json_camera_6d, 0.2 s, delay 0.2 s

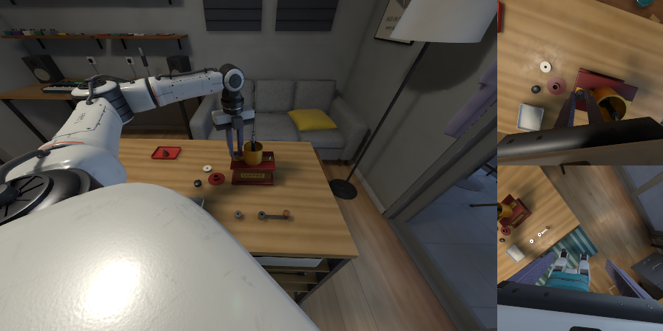R 247 -7 117, 0 74 67, 68 49 -54, 128. L -49 -50 630, 0 74 67, 92 -26 29, 23. Base. Head 47 42. Camera 507, 0 -74 -67
{"right": {"position": [0.247, -0.007, 0.117], "rotation": [0.732, -0.455, 0.507, 0.682, 0.489, -0.544], "gripper": 0.128}, "left": {"position": [-0.049, -0.050, 0.630], "rotation": [-0.391, -0.618, 0.682, 0.920, -0.261, 0.292], "gripper": 0.023}, "base": [0.000, 0.000, 0.000], "head": [0.821, 0.732]}

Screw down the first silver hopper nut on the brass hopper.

{"right": {"position": [0.247, -0.007, 0.117], "rotation": [0.732, -0.455, 0.507, 0.682, 0.489, -0.544], "gripper": 0.128}, "left": {"position": [-0.049, -0.050, 0.630], "rotation": [0.531, -0.566, 0.631, 0.847, 0.355, -0.394], "gripper": 0.000}, "base": [0.000, 0.000, 0.000], "head": [0.821, 0.732]}
